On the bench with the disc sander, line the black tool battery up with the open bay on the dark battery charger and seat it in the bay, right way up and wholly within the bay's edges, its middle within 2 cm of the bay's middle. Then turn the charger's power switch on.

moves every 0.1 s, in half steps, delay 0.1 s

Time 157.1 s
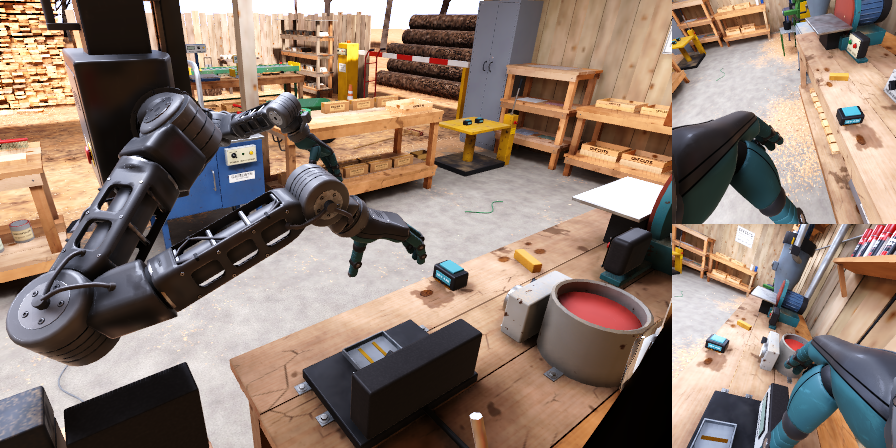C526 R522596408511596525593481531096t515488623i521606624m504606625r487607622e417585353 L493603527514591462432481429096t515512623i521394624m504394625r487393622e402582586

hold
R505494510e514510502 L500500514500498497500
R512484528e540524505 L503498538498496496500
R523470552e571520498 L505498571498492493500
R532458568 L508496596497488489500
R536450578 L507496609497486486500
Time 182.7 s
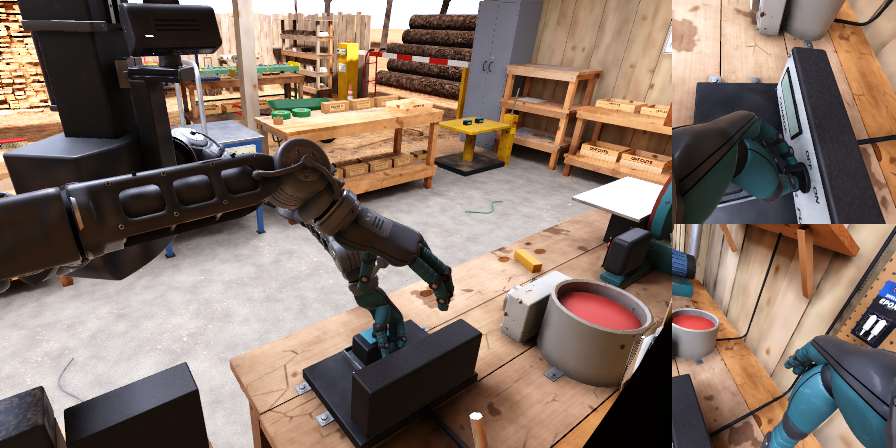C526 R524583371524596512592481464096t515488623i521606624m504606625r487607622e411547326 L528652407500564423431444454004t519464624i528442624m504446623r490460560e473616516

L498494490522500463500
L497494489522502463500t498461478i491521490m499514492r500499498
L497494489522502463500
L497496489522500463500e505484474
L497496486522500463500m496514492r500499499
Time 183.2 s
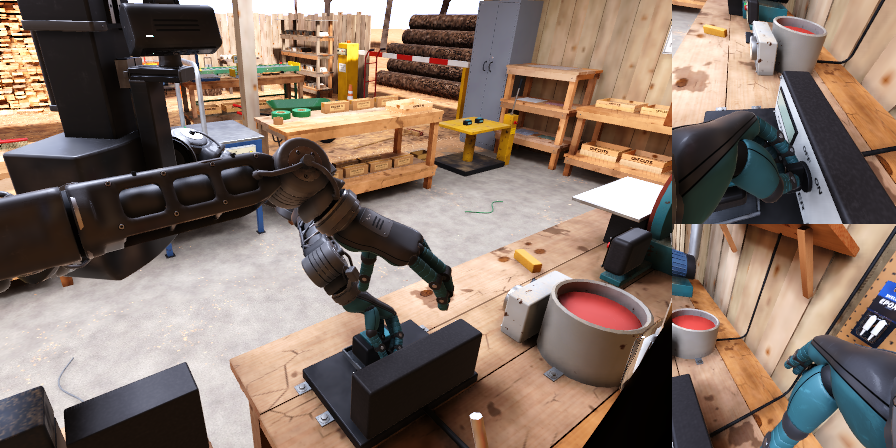C526 R524583371524596512592481464096t515488623i521606624m504606625r487607622e411547326 L527652407520575437419477446005t521463624i529442625m509445624r490458557e474613512

L497496486523502464500
L495500487523502464500
L494502489523502464500m501515492
L494504489523502464500
L494504489523502464500t498462478i492522489
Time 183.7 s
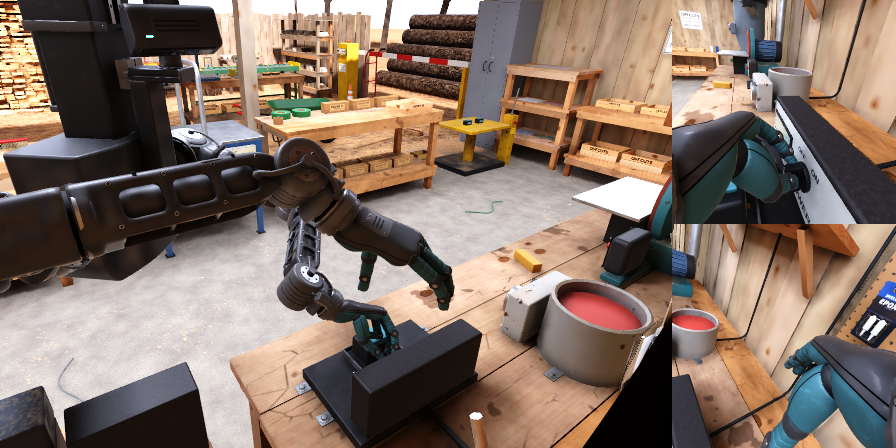C526 R525583371524596512592481464096t515488623i521606624m504606625r487607622e411548326 L526651406544576453418514445004t519463624i528441625m504446624r490457556e474610505

L495504487522502463500i491522489m498513492e484520468
L497504486522502463500e477536472
L495506487523502464500e472544474
L497506489524502463500t495464480m500515492e471544475
L497508489524502463500e468544478
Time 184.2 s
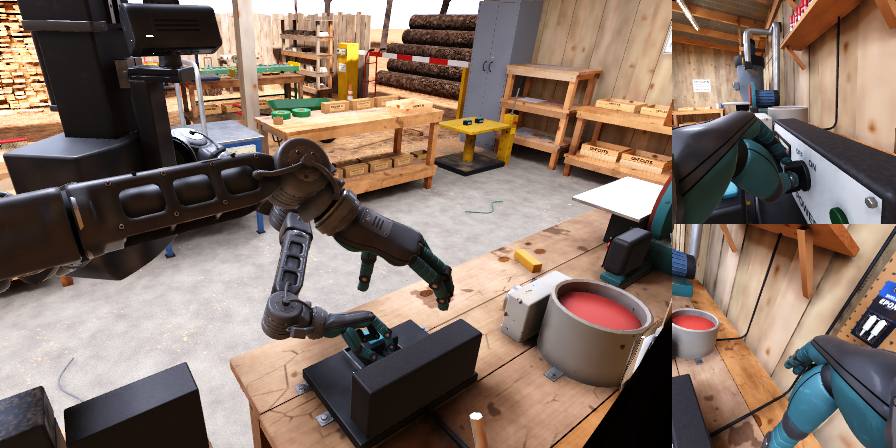C526 R524583371524596512592481464096t515488623i521606624m504606625r487607622e411547326 L525651405569566469429552453003t520461623i522440625m505445624r490457556e469618498

L497510492523502464500t495465480m502516491e468544478
L497510492523500464500t495466481i498525489m504517490e467540480
L498510493523500467500e470536482
L500508492520502473500e474530487
L501506490512504481500t492467481i497526488m501516490e481520491
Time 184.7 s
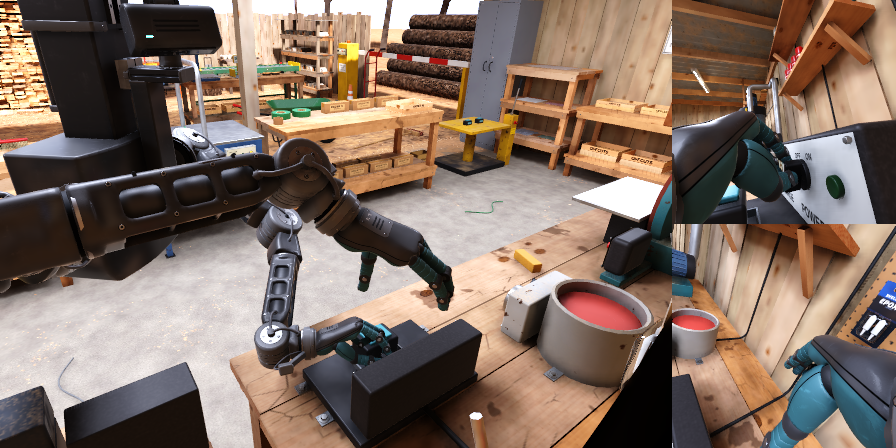C526 R524583371524596512592481464096t515488623i521606624m504606625r487607622e411548326 L524652405585549480447577464003t521460623i523438625m504445624r490457556e463626494

hold
L503502491501502499500t490467481
hold
hold
L503504491505502494500
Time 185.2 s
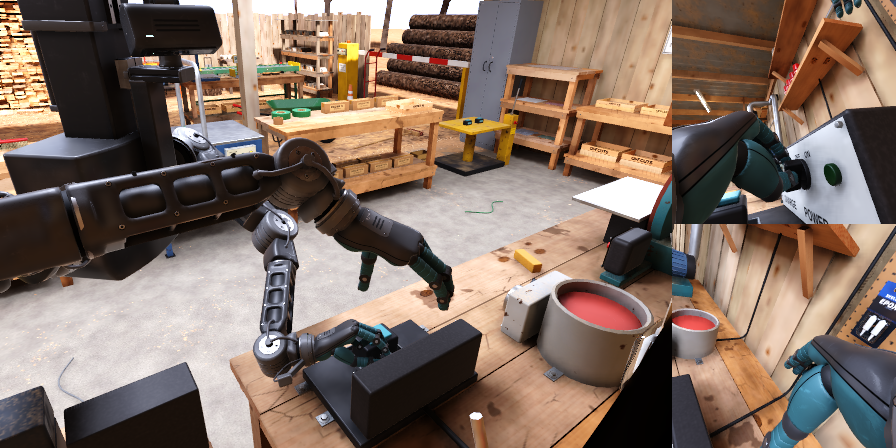C526 R524583371524596512592481464096t515488623i521606624m504606625r487607622e411547326 L524652405589543482454583469003t520460623i521439625m504445624r490457556e460628493

L503506491510502487500e488508492
L503506491511502483500e486512492
L503508491511504486500e487512493
L503506491508504491500
hold
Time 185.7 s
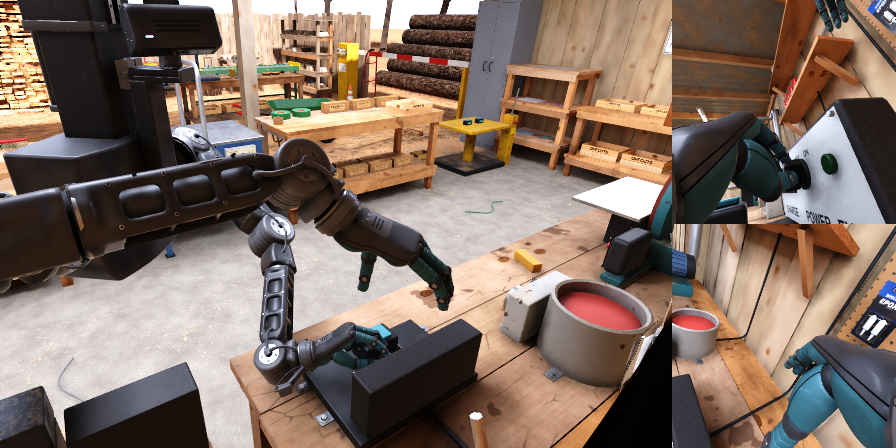C526 R524583371524596512592481464096t515488623i521606624m504606625r487607622e411548326 L524652405593534485463590475003t520459623i521438625m504445624r490457556e458630492

L503504491500502500500
hold
hold
Lt496475488i499521492m501513493
Lt496491497i500507498m501504498
